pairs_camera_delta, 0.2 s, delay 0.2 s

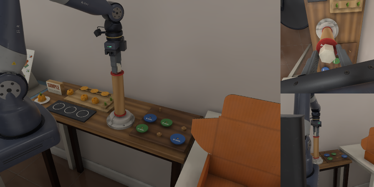R -100 -111 953, 2 87 49, 24 -48 84, 44. Camera 648, -2 -87 -49

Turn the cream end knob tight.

position x=+0 y=+0 z=+0 rotation rx=+0.0 ry=+0.1 rz=-0.1 grip=-44
